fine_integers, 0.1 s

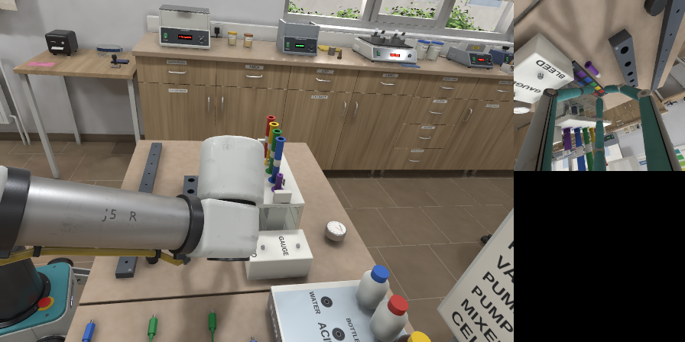R 579 -324 103, 23 60 -76, -32 79 53, 22, tips 0 -17 199, 15 9 199, -15 9 200. Base. Camera 409 -776 526, 37 75 -55, 92 -38 10
57906,-32377,10275,-3434,26610,8672,2195,0,-1750,19924,1473,886,19932,-1494,901,19969,0,0,0

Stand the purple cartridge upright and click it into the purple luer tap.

57439,-32543,6261,-3802,26009,8888,2234,0,-1768,19929,1495,906,19941,-1502,890,19966,2,-13,3
